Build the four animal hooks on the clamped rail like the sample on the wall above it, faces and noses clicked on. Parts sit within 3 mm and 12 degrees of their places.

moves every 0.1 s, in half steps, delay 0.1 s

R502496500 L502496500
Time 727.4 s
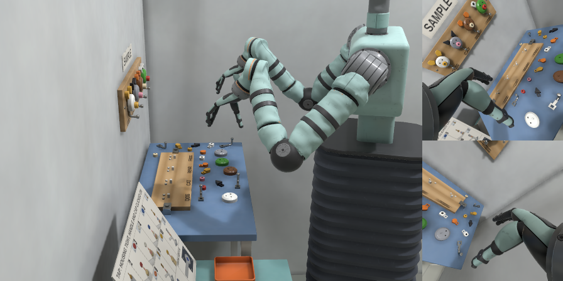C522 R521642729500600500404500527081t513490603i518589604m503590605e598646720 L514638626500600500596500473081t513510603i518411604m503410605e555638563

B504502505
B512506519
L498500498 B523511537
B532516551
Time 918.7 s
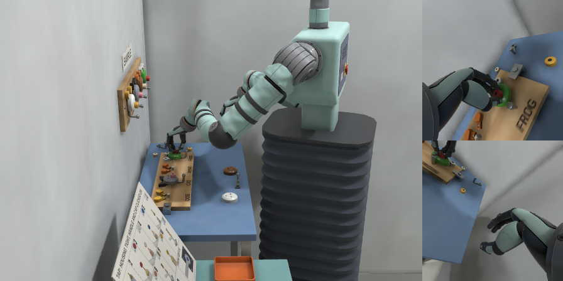C522 R522677745500600500405500533031t512517604i520561605m505561605e612662741 L469688693498600499594501467009t512472603i522450605m505452605e512642614

L503490504
L503490504t504473487m499513492
hold
L502490502
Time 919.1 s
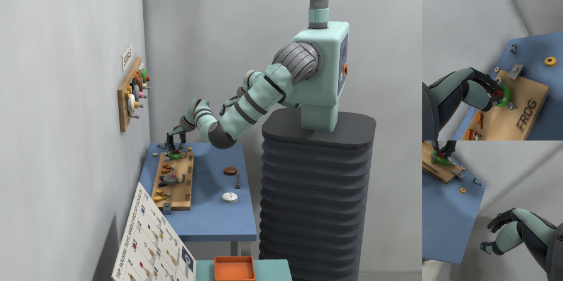C522 R522677745500600500405500533031t512517604i520561605m505561605e612662741 L469688693499600499594501467009t512472603i522450605m504452605e512642614

hold
hold
L500492500500498500500t504478491i497511496m502510495
L500494500t501492498i499504499m501503499
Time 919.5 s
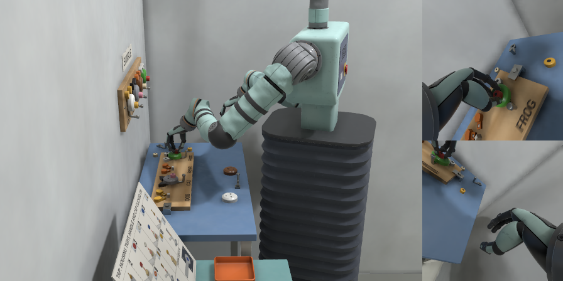C522 R522677745500600500405500533031t512517604i520561605m505561605e612662741 L469688694499600499594501467008t511472603i522450605m502453604e512642614

Lt500501500i500499500m500499500
Li500498500m499499500
L502496500500502500500t500501500i500498500m499498500
L502494502i500497500m499498500e492494500
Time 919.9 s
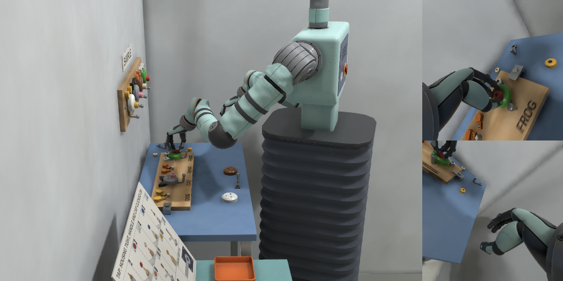C522 R522677745500600500405500533031t512517604i520561605m505561605e612662741 L469688694499600499595501468013t511475604i522448605m502451605e512642614

L498480509500500500500t501504500i500494500m500494500e490490510
L491466524500498500500t502506500i499494500m502493500e489488527
L474466562500496500500m502493500e483476569
L461476598500494500500t501502500i499499500m503496500e481462608
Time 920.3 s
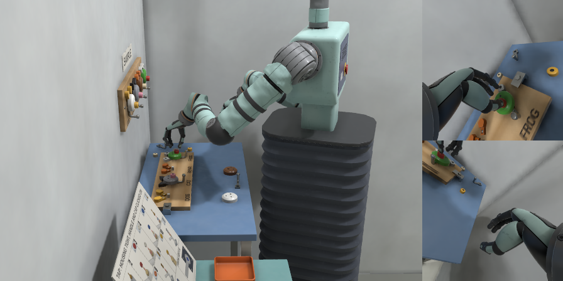C522 R522677745500600500405500533031t512517604i520561605m505561605e612662741 L467683698499600499595501468023t512479604i521442605m502445605e510640617

L454488613502494500500i499500500
L455502611502494500500
L470512582
L485516546502498502500
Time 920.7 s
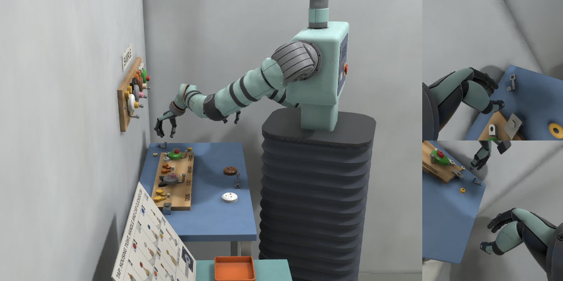C522 R522677746500600500405500533031t512517604i520561605m505561605e612662741 L457683722501600499596499472026t512480604i520441605m505442605e508629644

L493508516
L498500500
L499498496500500502500
hold
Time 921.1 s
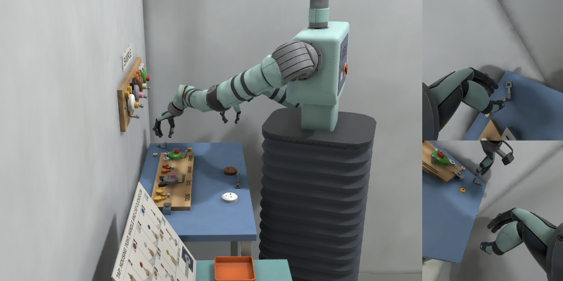C522 R522677745500600500405500533031t512517604i520561605m505561605e612662741 L455685726500600500596500473026t512480604i520441605m505442605e510625653

hold
hold
hold
hold
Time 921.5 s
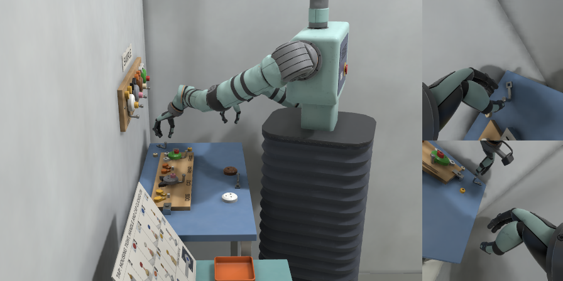C522 R522677746500600500405500533031t512517604i520561605m505561605e612662741 L455685726500600500596500473026t512480604i520441605m505442605e511624654

L503496493
hold
hold
hold
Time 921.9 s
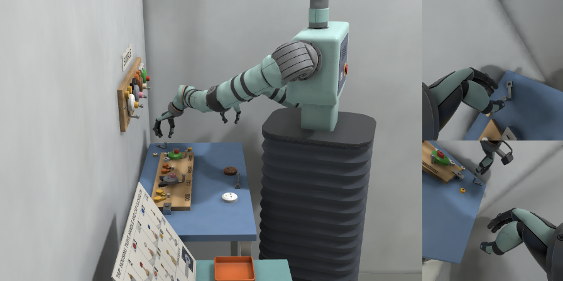C522 R522677745500600500405500533031t512517604i520561605m505561605e612662741 L455685725500600500596500473026t512480604i520441605m505442605e510625653

L502514500500498500500t500495501i500505500m501504501
L504532501500496500500t500490501m501509501
L504530501t500495500i500505500m500505500e511490522
L502520498t500494500i500506500m500506500e506488517
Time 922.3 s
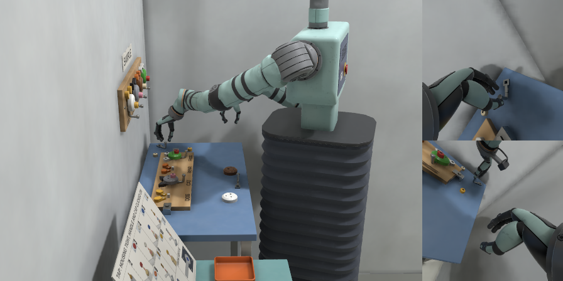C522 R522677746500600500405500533031t512517604i520561605m505561605e612662741 L456690726500600500597500475014t512473605i520446605m506448606e512624657

L501510496t500498499i500501499m500502499e504492511
L502502498t501494498i499502499m500503499e501494506
Lt501488496i499504498m500506497e500498502
Lt501487496i499506499m499507498
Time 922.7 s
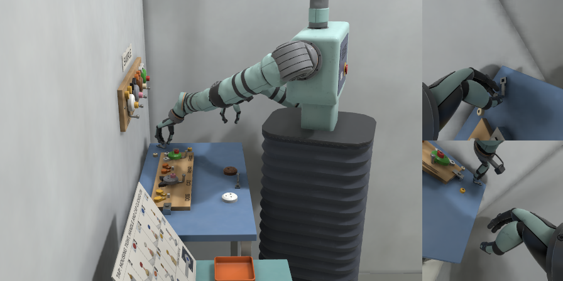C522 R522677745500600500405500533031t512517604i520561605m505561605e612662741 L456692726500600500597500475008t513470604i520449605m505450605e513623658

Lm499507497
Lm499508497
Lt498501501m500508496
Lt498500501
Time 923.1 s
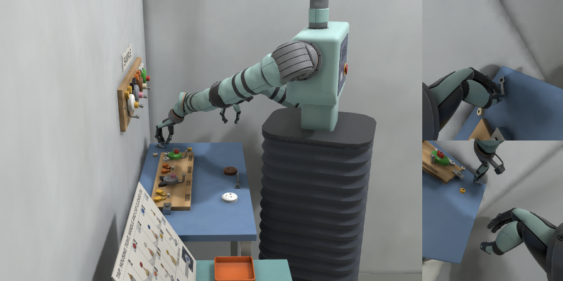C522 R522677746500600500405500533031t512517604i520561605m505561605e612662741 L455692726500600500597500475004t513468604i519452604m505451605e513623658

Lt498497501m500507497
Lt498497500i500500499m500505498
Lt498492499
Lt499489497m500503498
